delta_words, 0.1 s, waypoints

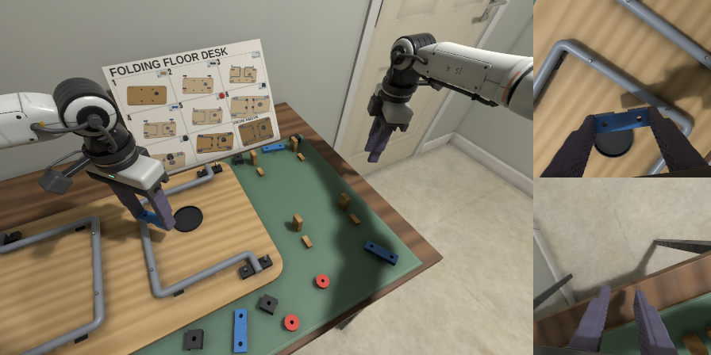R 281 458 504, 1 100 -1, -7 -1 -100, 31. L -233 443 289, 1 100 0, -93 1 36, 67. Base. Camera 539, 0 74 67, 100 0 0

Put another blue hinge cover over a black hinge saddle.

R right 0 tipaway 0 L left 93 up 5 away 42 ccw 14 tipleft 1 close 8 B500500500
